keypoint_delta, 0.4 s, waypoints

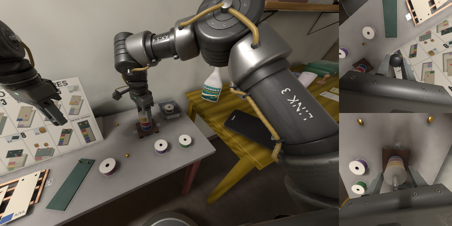R -115 352 385, 0 100 0, -67 0 74, 67. L -349 246 251, 0 100 0, -94 0 34, 30. Base. Camera 447, 0 66 75, 100 0 0

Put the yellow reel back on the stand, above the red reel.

R501478499 L500500500508500497493500503 B500500500
